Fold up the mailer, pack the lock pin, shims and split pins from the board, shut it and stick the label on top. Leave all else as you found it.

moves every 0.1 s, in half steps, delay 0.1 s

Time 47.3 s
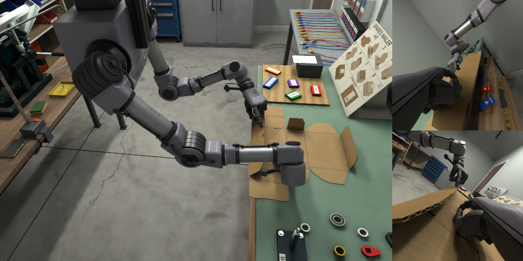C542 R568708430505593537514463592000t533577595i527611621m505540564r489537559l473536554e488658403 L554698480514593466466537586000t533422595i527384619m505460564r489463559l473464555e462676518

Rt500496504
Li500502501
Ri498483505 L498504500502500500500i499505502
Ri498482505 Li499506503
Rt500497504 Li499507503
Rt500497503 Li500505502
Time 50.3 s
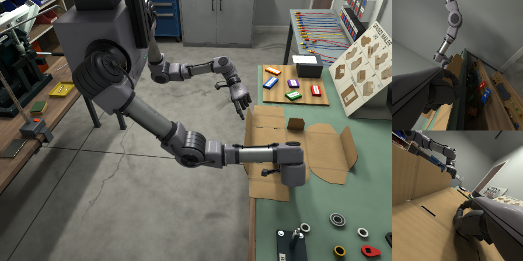C542 R568708430505593537514463592000t533578595i527611621m505540564r489537559l473536554e488658403 L546703502537585462508538592000t533422595i526390622m505460564r489463559l473464555e454672549

L524500530526526491500
Rt501498502 L518500522522520492500
L508500510
L498502502
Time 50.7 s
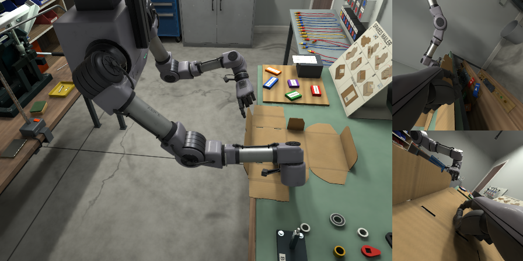C542 R568708430505593537513463592000t533578595i526611621m505540564r489537559l473536554e488658403 L551703508537588470525522594000t533422595i526390622m505460564r489463559l473464555e462671547

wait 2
Rt500498501
hold
Ri498478505 L495504497
hold
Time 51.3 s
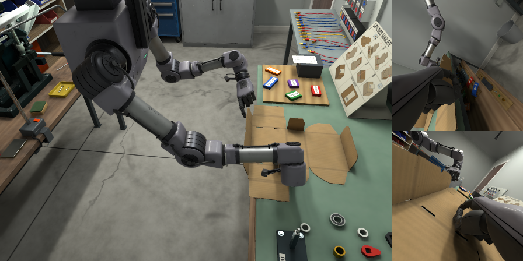C542 R568708430505593537513463592000t533578594i526610621m505540564r489537559l473536554e488658403 L551703508537588470525522594000t533422595i526390622m505460564r489463559l473464555e462671547

hold
hold
Rt500499502 L513498499500502500500
L529494498500504500500
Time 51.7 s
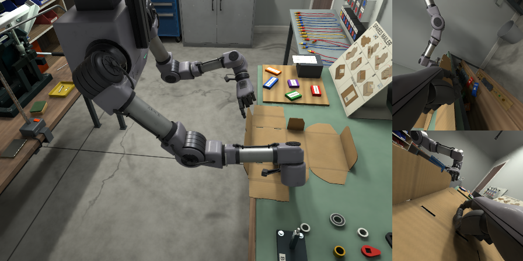C542 R568708430505593537513462592000t533578594i526610621m505540564r489537559l473536554e488658403 L550704507537588470525522594000t533422595i526390622m505460564r489463559l473464555e462672547

L542488495499506504500
L540488494501506506500
L537490488503504507500
Ri498477505 L537492481502504509500
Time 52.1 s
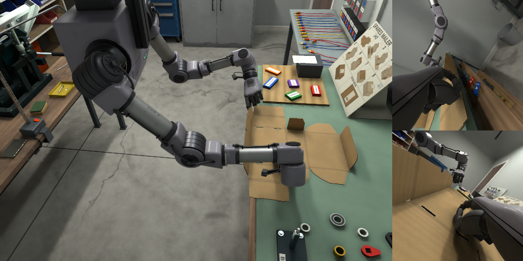C542 R568708430505593537514462592000t533578594i526610621m505540564r489537559l473536554e488658403 L559701506533589469528522593000t533422595i526390621m505460564r489463559l473464555e471670544

L541494470502504511500
L546496457504506511500
Rt499499502 L539498443503506513500
L526500436503508513500
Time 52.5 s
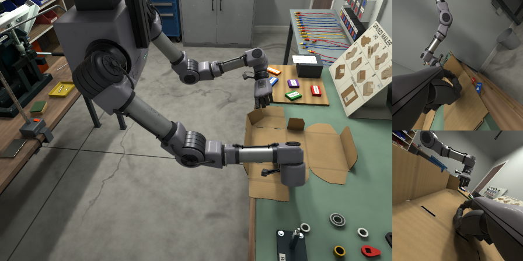C542 R568708430505593537514462592000t533578595i526610621m505540564r489537559l473536554e488658403 L568700499525592469530523593000t533422595i526390622m505460564r489463559l473464555e484666534

L508502432504512517500
L497504430506516520500i500499499
Ri498478506 L481504435508518520500
Rt500498501 L467506442508520520500
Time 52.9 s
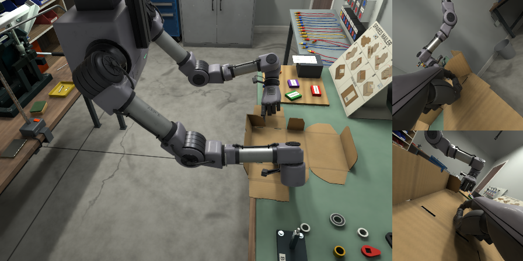C542 R568708430505593537514462592000t532578595i526610621m505540564r489537559l473536554e488658403 L569701486511595470536524590000t533422595i526392622m505460564r489463559l473464555e495660520

L455510453510520521500
Rt501498501 L449510469508518518500
Ri498477505 L463506484506512511500
L483504494
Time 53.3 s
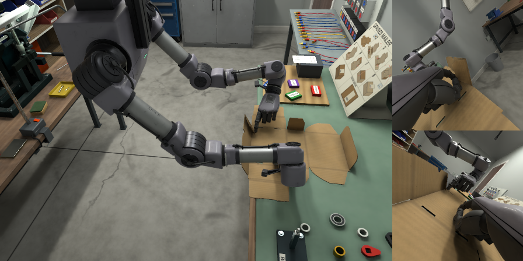C542 R568708430506593537513462592000t532578594i526611622m505540564r489537559l473536554e488658403 L560702477495597476545524586000t533422595i526391621m505460564r489463559l473464555e498658510

hold
Ri498479505
Ri498479504
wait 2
Rt500499502
Ri498478505 Li500500501
hold
Li500499500
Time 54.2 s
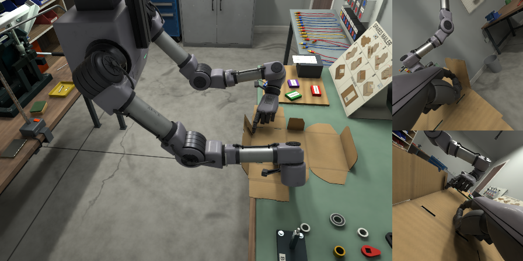C542 R568708430505593537513462592000t533578595i526610621m505540564r489537559l473536554e488658403 L560702477494597476545524586000t533422595i526390621m505460564r489463559l473464555e497658509

hold
Li500498499
Rt500499501
L500500502500498500500i500499500
L521498515495492493500
L541494529491484484500i500499500
L545492548490478478500i500498499
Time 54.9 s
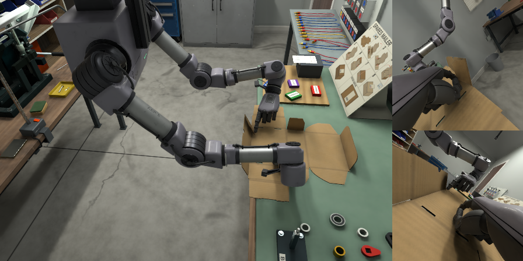C542 R568708430505593537513462592000t533578594i526610621m505540564r489537559l473536554e488658403 L565701480500596473541524588000t533422595i527388621m505460564r489463559l473464555e498658513

L533494558492478478500i500501500
L516498571492480480500
L506494575494484482500i500502500
L500464557496490489500i500501500
